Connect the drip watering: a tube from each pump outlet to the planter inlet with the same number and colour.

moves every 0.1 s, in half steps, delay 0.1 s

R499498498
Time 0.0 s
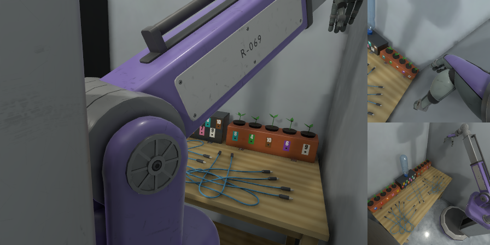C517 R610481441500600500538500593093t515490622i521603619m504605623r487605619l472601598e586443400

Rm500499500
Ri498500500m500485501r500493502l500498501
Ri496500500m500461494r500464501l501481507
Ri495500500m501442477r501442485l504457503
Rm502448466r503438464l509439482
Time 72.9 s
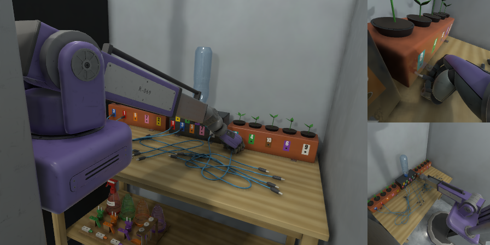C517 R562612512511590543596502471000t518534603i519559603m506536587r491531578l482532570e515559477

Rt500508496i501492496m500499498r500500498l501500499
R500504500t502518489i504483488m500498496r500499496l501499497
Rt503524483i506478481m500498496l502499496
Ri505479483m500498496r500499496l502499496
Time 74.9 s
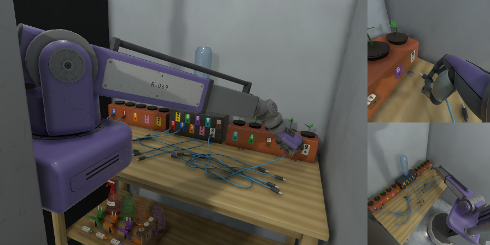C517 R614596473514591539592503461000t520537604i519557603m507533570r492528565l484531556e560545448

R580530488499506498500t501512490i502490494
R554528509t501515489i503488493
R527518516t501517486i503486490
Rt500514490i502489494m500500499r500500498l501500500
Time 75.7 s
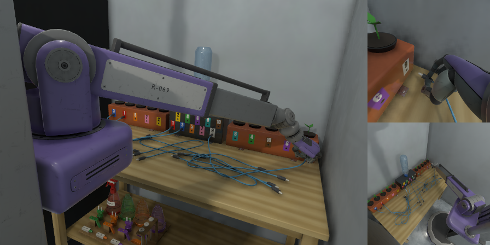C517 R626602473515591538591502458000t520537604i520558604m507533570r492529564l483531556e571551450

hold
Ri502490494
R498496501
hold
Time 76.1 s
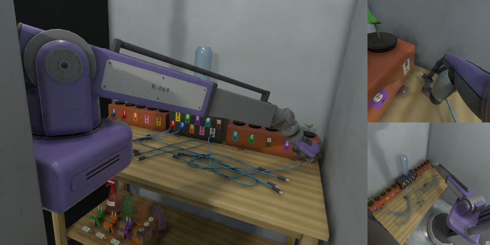C517 R626602473515591538591502458000t520537604i519557604m507533570r492529564l483531556e571551450

R498498501
hold
hold
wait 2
R502496506495490504500
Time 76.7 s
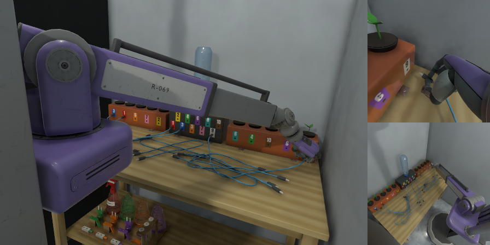C517 R626602473515591538591502458000t520537604i519557604m507533570r492529564l483531556e571551450

R507494515489482506500
R511494520487476506500
R509496520487476506500
R508496518492484503500
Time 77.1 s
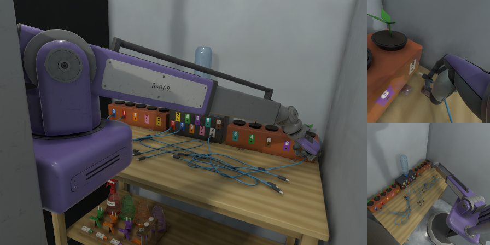C517 R628602477506594533596503471000t520537604i519557604m507533570r492529564l483531556e576549452

R508496518
R508496516500498500500
R506496513t499513490
R504496511
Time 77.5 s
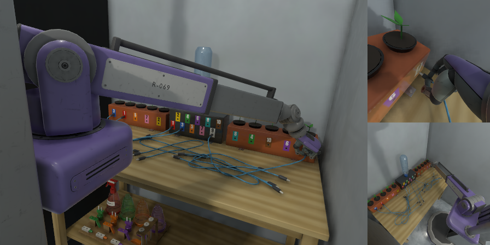C517 R629602480505595531597503474000t520537604i519557604m507533570r492529564l483531556e578548455

R504498511
hold
Rt501514489i502489493
Rt502516487i503486491
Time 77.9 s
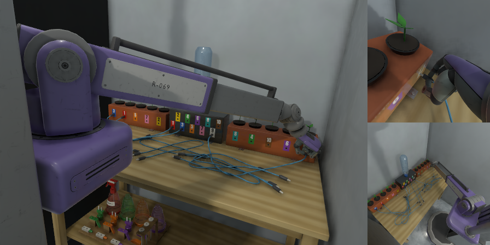C517 R630602481505595531597503474000t518537604i520558604m507533570r492529564l483531556e579548456

Rt502518485i503484489
Rt502521483i502481486
Rt503523480i504480485
Rt503524479i505480485
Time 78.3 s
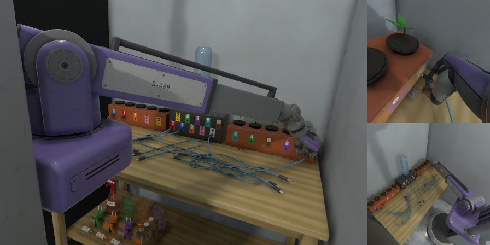C517 R630602481505595531597503474000t518537604i519557603m507533570r492529564l483531556e579548456

Rt503525477i505479483
R499498504
R498498507
R499498509
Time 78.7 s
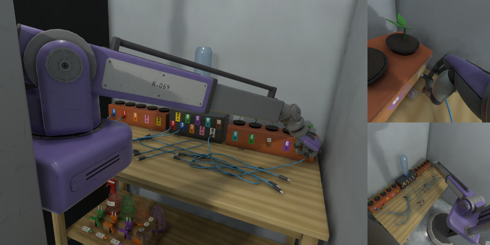C517 R630602481505595531597503474000t518538604i519557603m507533570r492529564l483531556e579548456

R498498511
R499498515
R501498521
R503500527
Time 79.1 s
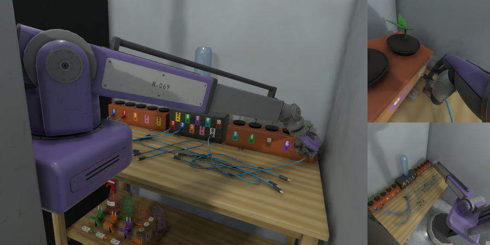C517 R630602482505595531596504474000t518538604i519558603m507533570r492529564l483531556e579548458

R503500528
R502500531t504523480i506478480
R502500531
hold
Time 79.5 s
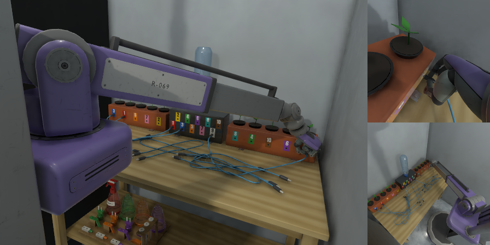C517 R631601484505595532596504473000t514538604i519558603m507533570r492529564l483531556e580548460

hold
hold
R496500512t506523483i505479482
R492500507t502511493i502489493r500500499
R491500505t500499500i500500499r500500501l501500500
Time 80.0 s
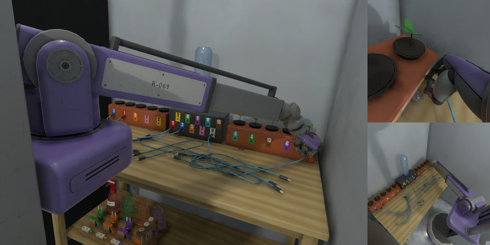C517 R631601485505595532596504473000t515538604i519558604m507533570r492529564l483531556e580548460

R492500507i499500500r499500500l500500499
R494500506t499498500r500500499l499500500
R491498499i500499500r500500499l500500501
R476484491t500497500i499500500l500500501
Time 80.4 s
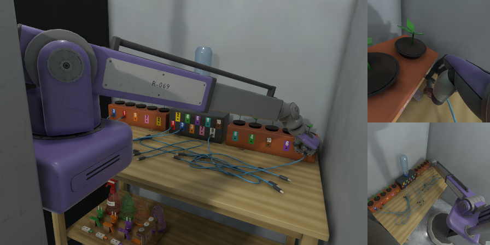C517 R630601485505595532597503474000t515537604i519561604m507533570r492529564l482531556e579548460

R452466484500500500500t500494501i499503500m500500503r500500502l501500502
R412458490502502499500t501492502i498504500m500502508r499501507l500499505
R378462501t502494502i499504500m500501507r499501505l500501510
R360472516502502499500t502497499i500502500m500502511r499502510l500500506
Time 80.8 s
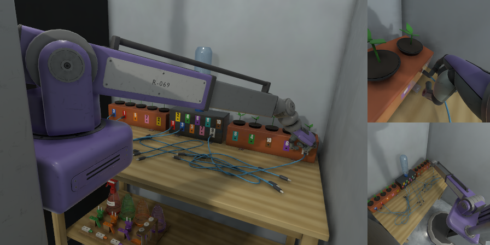C517 R618595484506594532596503474004t516531605i518566605m507533574r492529568l483530559e564542457

R359484527502504499500m500502506l500500506
R357492534502504499500m500503505r500501506l500502506
R358498535502504499500m500501503r500501503l500502506
R359500537504502501500m500501503
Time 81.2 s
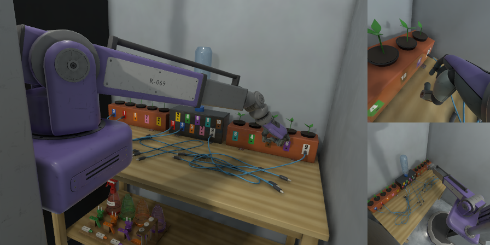C517 R591592489508594533596502471008t517529604i518567605m507536582r491531577l482531568e538540461

R360502537504502501500
R361502539m499501502
R361502539503502501500m499500502
R362502541503504501500
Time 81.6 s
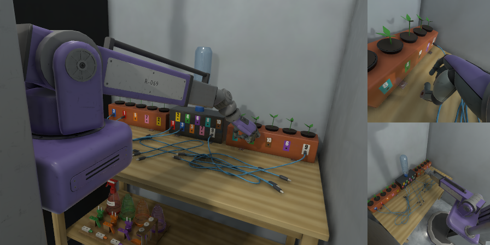C517 R563593497509593535595502470008t517529604i518567605m506536585r491531578l482532570e513540466

R361502539503504501500
R359502539504502499500m500500501
R359502539504502499500
R359502539
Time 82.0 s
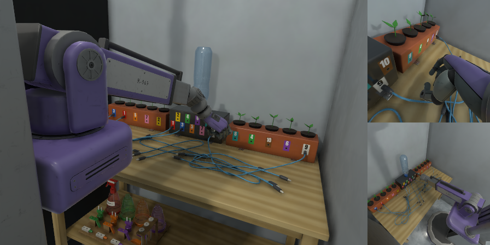C517 R536593505511592537595502468008t517529604i518567605m506536586r491531578l482532570e489541471

R362502541503502501500
R364502540503504501500
R361504539503504501500
R361504539503502501500
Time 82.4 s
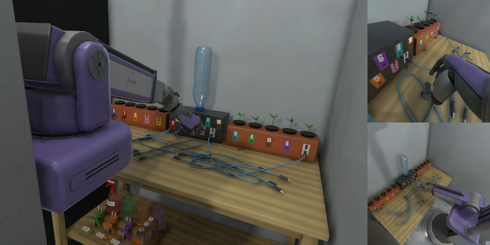C517 R508594513512591539594502465008t517529604i518567605m506536587r491531578l482532570e466542477

R362504541504502501500
R362506542
R362508542503502501500
R363514544503502501500
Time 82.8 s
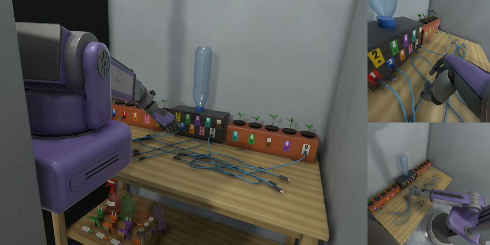C517 R481595521514590540593502464008t517529604i518567605m506536587r491531578l482532570e443543484

R371522544503502501500
R403528539503502501500
R444528527
R480520515
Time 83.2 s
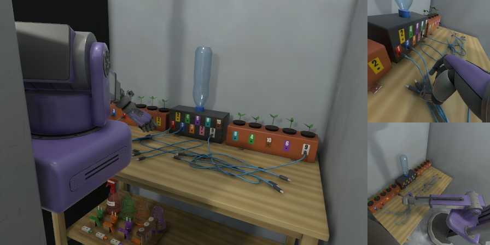C517 R458599529515590542592502462008t517529604i518567605m506536587r491531578l482532570e426548492

R493508504
R500500500500500500500
hold
hold
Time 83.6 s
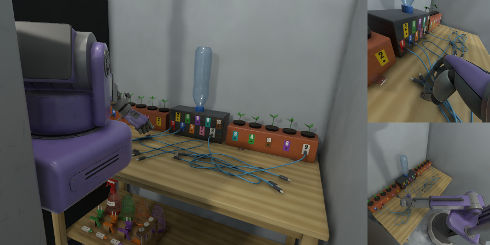C517 R457601530515590542592502462008t517529604i518567605m506536587r491531578l482532570e425549493

R506506511t500503500i500497500
R512516523500502500500t500505500i500495499
R515530531
R514538529500502500500i500495499
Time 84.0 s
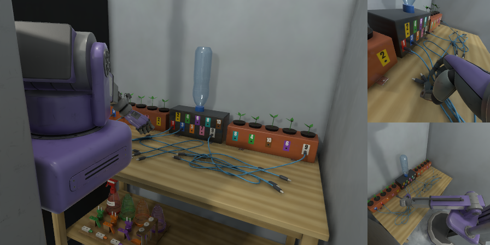C517 R458603533515590541592502461003t517532604i518564605m506536587r491531578l482532570e426552497

R508534518501502502500i500497500
R504524507t500501500
R498512501500498500500t500499499i500498499
R492506501500494500500t501505497i502493496m500499497r500499497l501500499
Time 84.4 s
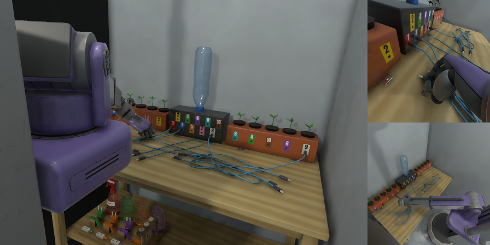C517 R459609537515590541592503460000t517534604i519560604m506536587r491531578l482532570e427557500

R484504503500492500500t501511495i502489494m500498496r500499496l501499496
R476504504500488500500t501507497i501493496m501498496
R465502508500482500500t500500501i499503502m500501502r500500501l500501502
R455502509500478500500i499504502r500501503l500501502
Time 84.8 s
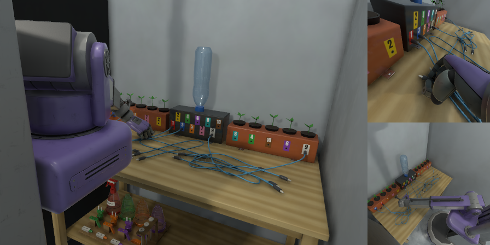C517 R456610538513590542594502467000t518536604i519557602m506534583r491531575l483531566e424557499

R451502510501476502500t500499501i499504503l500501503
R455504511501476502500i499503502r500500501l500500502
R468508507
R484512501500494500500
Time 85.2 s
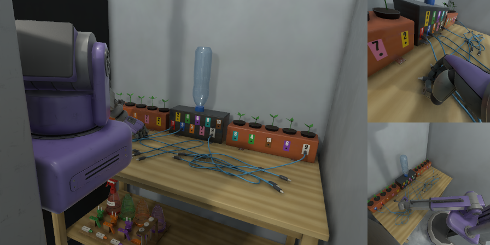C517 R447611540506590543598502482000t518535604i518562605m506536586r491533581l482532570e420558497

Rr501498497
R496510499r501497496
Ri500499500r501497495
Rt500501499r501496494
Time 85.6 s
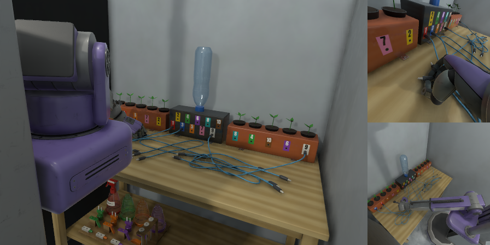C517 R446611540506590542599501484000t518534605i518562605m506536587r490534581l482532570e419558497

Rt500502499r502496494
Ri500499500
Rm500500501r502496494
Rt500501499
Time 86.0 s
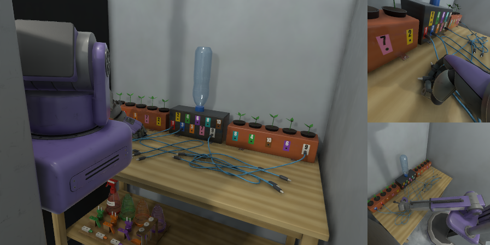C517 R446611540505591542599501484000t517534604i519561605m506536587r491533580l482532570e419558497

Rt501512494i502489494m500499498r501498495l500500499
Rt503521487i504481486m500498496l501499497
Rt505527481i506476480m500498496l501499496
Rm500498496
